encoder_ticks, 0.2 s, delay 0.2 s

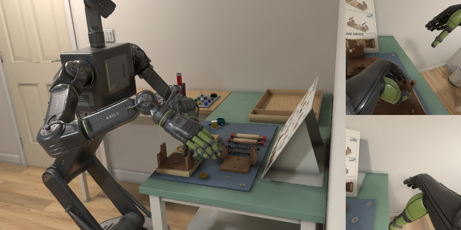R joints 42 57 -35 107 36 -63 70, 586 -314 173, 36 28 -89, 87 -44 21, 96, tips 15 -12 123, 21 106 124, 4 106 125, -13 107 122, -28 104 102. L joints 39 8 -56 93 30 -51 72, 476 -168 77, -13 -74 -66, -99 15 3, 24, tips 15 -27 124, 21 -66 125, 4 -67 125, -13 -66 121, -28 -69 109. Torso joints 406. Base. Camera 927 -1214 608, -41 85 -31, 91 41 -9
2526,2696,1650,3261,2460,1327,2841,96,15,-12,123,21,106,124,4,106,125,-13,107,122,-28,104,102,2491,2134,1408,3107,2391,1468,2863,24,15,-27,124,21,-66,125,4,-67,125,-13,-66,121,-28,-69,109,406,0,0,2048

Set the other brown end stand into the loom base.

2527,2696,1650,3261,2461,1326,2840,96,15,-12,123,21,106,124,4,106,125,-13,107,122,-28,104,102,2551,2166,1435,3173,2447,1381,2876,26,15,-26,124,21,-68,125,4,-68,125,-13,-68,121,-28,-70,109,405,0,0,2048
